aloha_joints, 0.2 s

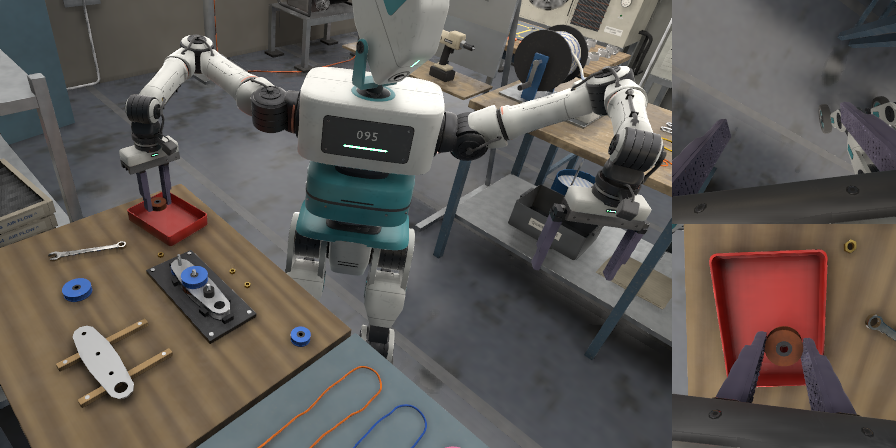R joints 79 132 -83 131 -85 84 -52, 160 -510 66, 1 0 -100, 77 -64 0, 41. L joints -12 125 18 96 124 -90 16, 398 429 242, 0 0 -100, 0 -100 0, 128. Torso joints 371. Base. Camera 1155 -7 845, -79 -3 -61, -11 99 9
[-0.201, 2.174, 0.318, 1.681, 2.164, -1.572, 0.271, 1.00, 1.373, 2.306, -1.452, 2.279, -1.485, 1.459, -0.903, 0.32, 0.371, 0.000, 0.000, 0.000]

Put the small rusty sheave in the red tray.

[-0.202, 2.174, 0.319, 1.681, 2.164, -1.571, 0.271, 1.00, 1.369, 2.362, -1.477, 2.258, -1.492, 1.444, -0.982, 0.24, 0.371, 0.000, 0.000, 0.000]
